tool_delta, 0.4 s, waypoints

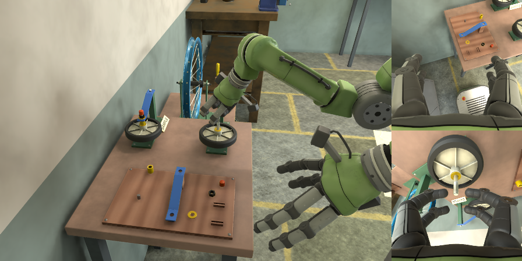R 49 462 762, -39 88 29, -59 0 -80, 28, tips 18 -22 131, 18 22 131, -18 22 130, -18 -22 130. L 138 376 338, -65 70 28, 44 5 90, 126, tips 18 74 147, 18 -74 147, -18 -74 147, -18 74 147. Base. Camera 1333, -1 56 83, 100 1 0

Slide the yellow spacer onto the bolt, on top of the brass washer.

R477528480499504498499t500500500i500500500m500500499r500501500 L500500500500500500500 B500500500
